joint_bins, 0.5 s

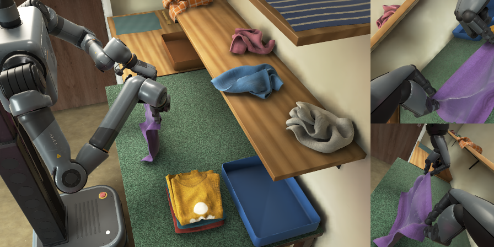R joints 8 37 -14 130 60 -85 -23, 458 -145 221, 0 0 -100, 41 91 0, 1, tips 17 27 123, 23 45 123, 6 45 64, -14 43 57. L joints 30 39 -59 131 11 -94 66, 457 40 219, 1 6 -100, -99 14 0, 0, tips 15 -34 124, 24 -48 124, 6 -45 63, -14 -43 56. Torso joints 728. Base. Camera 302 -1092 1070, 19 71 -68, 96 -28 -2

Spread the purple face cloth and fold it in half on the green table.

145 118 117 87 123 141 109 1 128 128 128 128 128 128 128 128 128 128 128 128 134 125 125 92 131 158 125 1 128 128 128 128 128 128 128 128 128 128 128 128 128 128 128 128
